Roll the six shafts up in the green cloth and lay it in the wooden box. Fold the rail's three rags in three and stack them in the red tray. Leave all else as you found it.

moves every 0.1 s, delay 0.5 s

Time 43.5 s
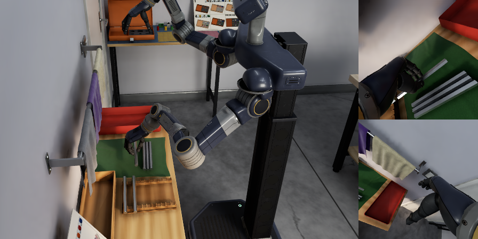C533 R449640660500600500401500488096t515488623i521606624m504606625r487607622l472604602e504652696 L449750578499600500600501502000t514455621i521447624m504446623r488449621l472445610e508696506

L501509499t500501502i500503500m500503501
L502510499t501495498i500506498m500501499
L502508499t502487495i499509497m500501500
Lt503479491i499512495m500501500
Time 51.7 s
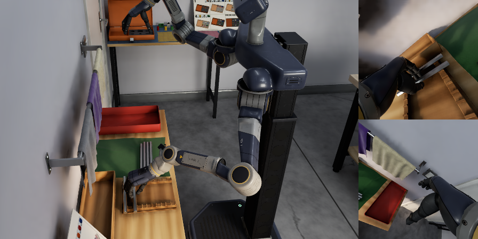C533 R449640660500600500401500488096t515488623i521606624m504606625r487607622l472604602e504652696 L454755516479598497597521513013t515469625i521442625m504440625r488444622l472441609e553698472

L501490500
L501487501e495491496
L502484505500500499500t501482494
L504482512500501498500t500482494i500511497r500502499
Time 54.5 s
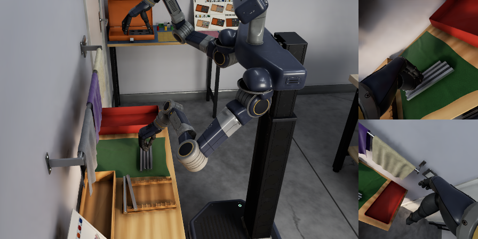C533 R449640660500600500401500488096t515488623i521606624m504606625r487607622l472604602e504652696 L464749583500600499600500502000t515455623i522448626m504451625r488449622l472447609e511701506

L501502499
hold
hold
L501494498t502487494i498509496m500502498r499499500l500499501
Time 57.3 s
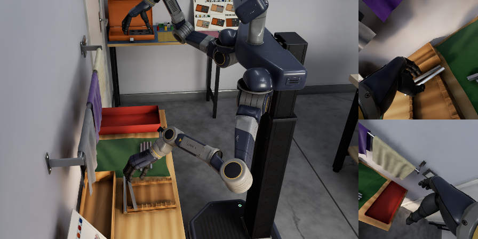C533 R449640660500600500401500488096t515488623i521606624m504606625r487607622l472604602e504652696 L456741520481598496596520521030t515475625i522431626m504430625r487430621l473428610e547694471

hold
L501503497499499502500t500497499i499501499r500503500l500503500
L501508494499499505500t500492498i499504499m500501499
L501513491499498507500t500498500i500501500m500500501
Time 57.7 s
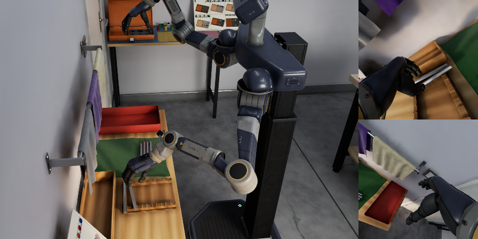C533 R449640660500600500401500488096t515488623i521606624m504606625r487607622l472604602e504652696 L456741517480598496596520521030t515475625i522431626m504430625r487430621l473428610e549693470

L501516489498497508500t501494499i500503500m500501500
L501517491498498507500t501490497i500505499m500503499
L501515493499499505500t500502501i500501501m500503500
L500512496i500498501
L500510498e500503503
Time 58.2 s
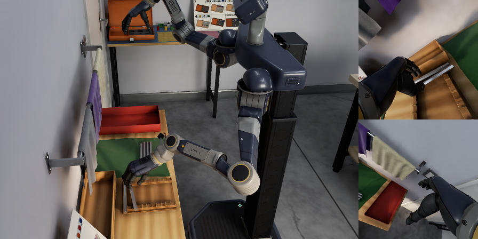C533 R449640660500600500401500488096t515488623i521606624m504606625r487607622l472604602e504652696 L455744515474596494594527523023t515470623i521433625m504431625r487433621l473431610e554697472

L500508500i500499500e499502502
L500508500e499503503
L501507500e499503503
L501505500e499503502
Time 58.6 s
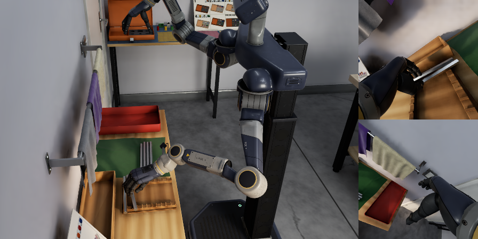C533 R450640660500600500401500488096t515488623i521606624m504606625r487607622l472604602e504652696 L455751511467594491591534524021t515470624i521435626m504433625r487433621l473431610e559704475

L501503500e499502502
L500502500e499501501
Le499501501
L501500500
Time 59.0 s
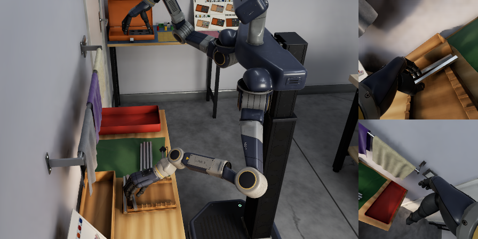C533 R449640660500600500401500488096t515488623i521606624m504606625r487607622l472604602e504652696 L455754511467594491591534524024t515472625i521434626m504434625r487433621l473431610e559705476

hold
hold
L500500500t500495500i500505500m500504500r500504500l500505500
L499500500t500494500i500506500m500505500r500505500
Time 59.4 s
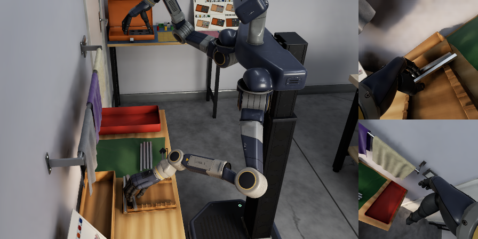C533 R449640660500600500401500488096t515488623i521606624m504606625r487607622l472604602e504652696 L454756511467594491591534524024t515472625i521434626m504434625r487433621l473431610e559705476

L498500500t500494500i500506500m500505500r500505500l500506500
Lt500494500i500506500m500505500r500505500l500506500
L500500499t500495500i500507500m500505500r500505500l500506500
Lt500500499i500501500m500503500r500501500l500506500
Lt501491497i500505498m500502499r501502499
L501500500t502483494i499508496m500503498r501503499
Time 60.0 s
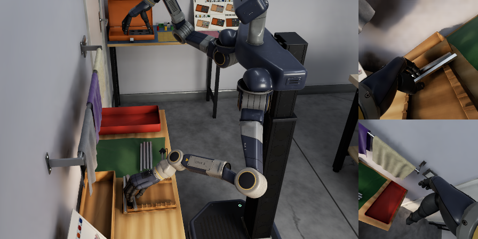C533 R449640660500600500401500488096t515488623i521606624m504606625r487607622l472604602e504652696 L454756511467594491591534524017t515468625i521437626m504437625r487436622l473435610e559705476

Lt502478492i499511496m500504498
Lm500504498l500502499
Lt500487495i500510496r500502499l501504499
L502497500i500511496m500502499r500502499
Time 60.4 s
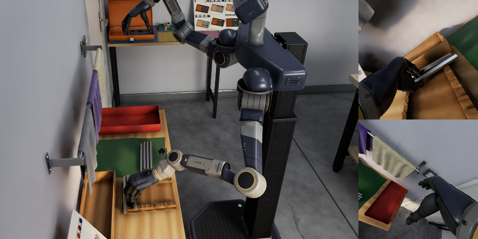C533 R449640660500600500401500488096t515488623i521606624m504606625r487607622l472604602e504652696 L453756511467594491591534524010t515466625i521441626m504441626r487440622l472443610e559705476

L502494500i500510496
L502492500m500502499
L503490501
L504488502500501499500
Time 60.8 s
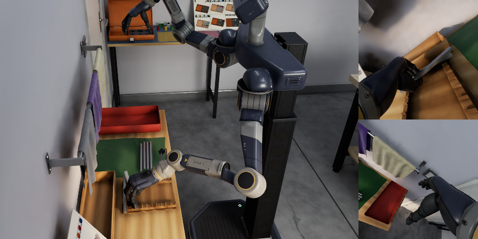C533 R449640660500600500401500488096t515488623i521606624m504606625r487607622l472604602e504652696 L453756511467594491591534524000t516457622i520444625m504444624r488442621l472444609e559706476

L505488503501502497500e492486491
L504490504501503496500
L504493503501503496500
L502495502501502497500
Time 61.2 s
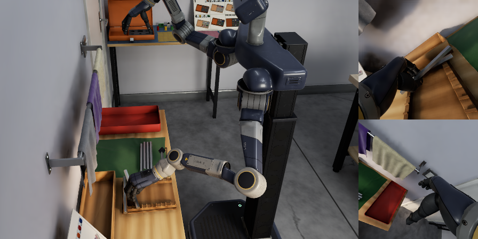C533 R449640660500600500401500488096t515488623i521606624m504606625r487607622l472604602e504652696 L454754511467594491591534524000t516457623i521445624m504445624r488444621l472446609e559705476

hold
L501499500t498488495i499508497l502502499
hold
L502499500
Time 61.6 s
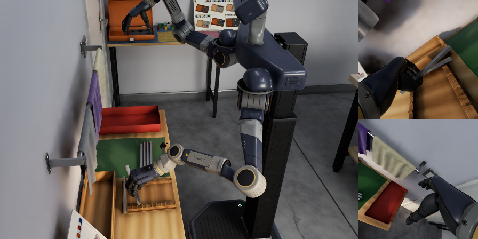C533 R449640660500600500401500488096t515488623i521606624m504606625r487607622l472604602e504652696 L455750513471595493593530522000t516457623i521446624m504445624r488444621l472446609e557700473

L502497504500500499500
L503495508500501498500
L504491514500503496500
L505489519500503495500
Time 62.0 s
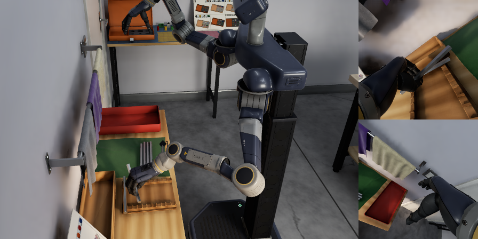C533 R449640660500600500401500488096t515488623i521606624m504606625r487607622l472604602e504652696 L456749513473596494594527521000t516457623i521445624m504445624r488444621l473446609e556698471

L505490522500503495500t498489496
L505493524500504494500e479493503
L506496525500504495500e478495505
L506499527499503496500e478500508
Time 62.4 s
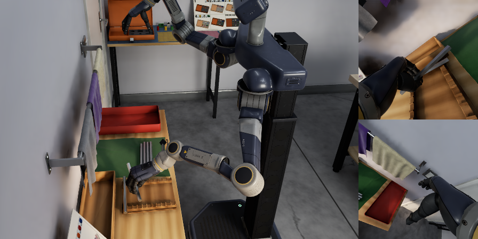C533 R449640660500600500401500488096t515488623i521606624m504606625r487607622l472604602e504652696 L457747515475597495595525520000t516457622i521445624m504445623r488444620l473447609e553696471

L507500530499503496500e477503511
L507499533500504496500e475503514
L507500535500504496500e474504516
L508500536499503496500e473505519
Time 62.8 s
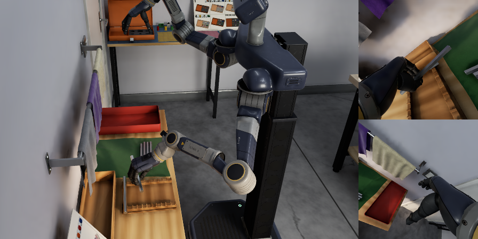C533 R449640660500600500401500488096t515488623i521606624m504606625r487607622l472604602e504652696 L459744526483599496598517514000t516458623i521445624m504446623r488444620l473447609e545694472

L507500536499503496500e473505522
L507501535499503496500e475504522
L506501533500503497500e478504522
L505501530500502498500m500502499l501501499e480503522
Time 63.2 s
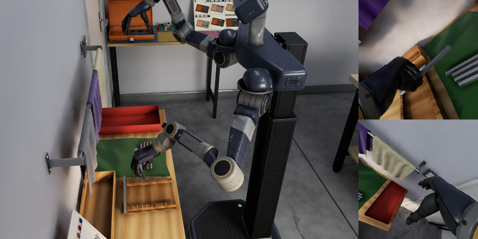C533 R449640660500600500401500488096t515488623i521606624m504606625r487607622l472604602e504652696 L461744539489599496599511509000t516458623i521445624m504446623r488444620l473447609e534696478

L503502529500502498500e481503522
L502504528500502498500e483504522
L502507527e486505522
L503509525501501499500e489505521
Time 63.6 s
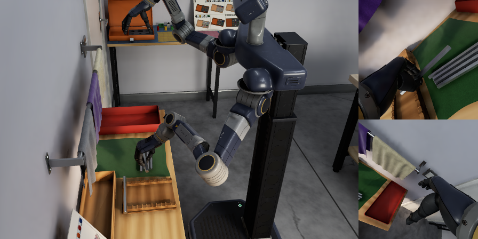C533 R449640660500600500401500488096t515488623i521606624m504606625r487607622l472604602e504652696 L464745555495600494600505504000t516458623i521445624m504446623r488444620l473447609e523698487

L502509519500501499500
L501509512500501499500
L501509505
L501508500
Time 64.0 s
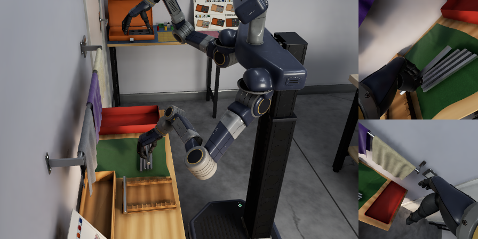C533 R449640660500600500401500488096t515488623i521606624m504606625r487607622l472604602e504652696 L465746568498600494600502501000t515457623i521445624m504446623r488444620l472446608e515699497

L501507499
L501507499
L501506499
L501504499t498490496m501502499l501501500
